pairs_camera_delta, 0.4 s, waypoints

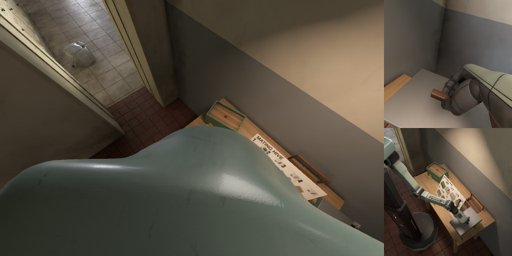R 676 517 609, 26 15 95, 70 66 -29, 13, tips 19 41 149, 31 73 150, 8 73 150, -13 51 68. Base. Camera 966, 0 -40 -91

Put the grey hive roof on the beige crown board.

position x=+11 y=-41 z=-93 rotation rx=+0.5 ry=-3.8 rz=-7.5 grip=-13 thumb thumb_x=+1 thumb_y=+14 thumb_z=-4 index index_x=-1 index_y=-7 index_z=-2 middle middle_x=-1 middle_y=-6 middle_z=-3 ring ring_x=+0 ring_y=+0 ring_z=+0 | base forward=+0 left=+0 turn_left=+0.0
